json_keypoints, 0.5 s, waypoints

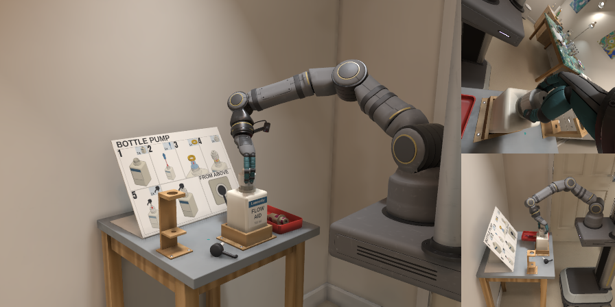R 458 143 979, 0 0 -100, -75 66 0, 40, tips 13 14 104, 18 65 105, 3 67 105. Base. Camera -284 938 1263, 70 -69 -20, -70 -71 0
{"arm": {"points": [458.3, 143.1, 1098.7, 480.7, 123.4, 978.7, 435.8, 162.5, 978.7], "thumb": [13.4, 13.9, 104.2], "index": [17.7, 65.4, 104.9], "middle": [3.4, 66.8, 104.6]}, "base": [0.0, 0.0, 0.000]}

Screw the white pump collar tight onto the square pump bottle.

{"arm": {"points": [457.9, 144.0, 1098.4, 471.0, 125.4, 978.4, 444.5, 162.0, 978.4], "thumb": [13.4, 31.4, 101.4], "index": [17.3, 54.5, 104.0], "middle": [4.0, 59.8, 103.1]}}
